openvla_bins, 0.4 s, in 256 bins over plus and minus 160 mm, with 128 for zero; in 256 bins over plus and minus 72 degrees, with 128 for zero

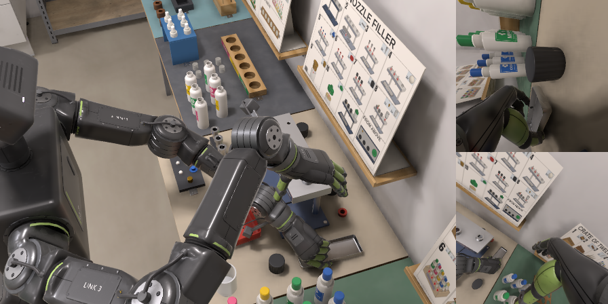R 152 73 948, 5 67 74, 96 -23 15, 96, tips 15 -12 123, 21 106 124, 4 106 125, -13 107 122, -28 104 102. L 252 264 1282, 75 30 58, -24 -70 67, 34, tips 15 -12 124, 15 -77 125, 6 -44 64, -9 -41 57, -21 -41 52. Base. Camera 1151, -5 -67 -74

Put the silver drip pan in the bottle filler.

128 128 128 128 128 128 255 128 128 128 128 128 128 128 128 128 128 128 128 128 128 128 121 126 123 128 128 128 50 129 128 128 128 128 128 128 127 127 128 126 127 128 127 127 128 128 128
